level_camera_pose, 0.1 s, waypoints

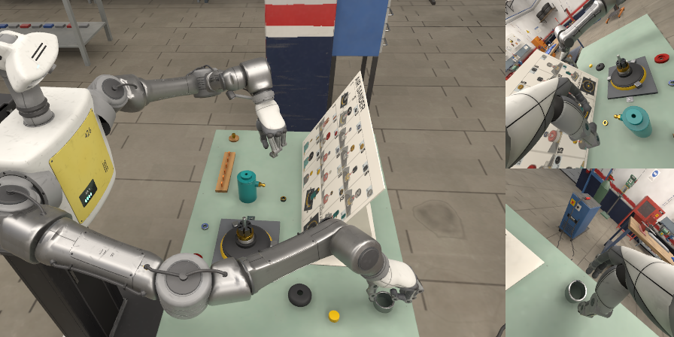R 285 850 498, 0 100 0, 100 0 4, 59, tips 12 13 134, 26 89 135, 7 89 135, -11 43 71. L 17 737 911, 0 100 0, -42 0 91, 14, tips 16 -29 122, 18 -72 124, 7 -47 80, -11 -43 72. Base. Camera 910, -3 66 75, 100 4 0
R571713374500600500600500504059t500500500i500500500m500500500r500500500 L504684478500600500458500591014t500500500i500500500m500500500r500500500 B500500500

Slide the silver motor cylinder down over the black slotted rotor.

R571719376500600500600500506059 L504684478500600500457500590015
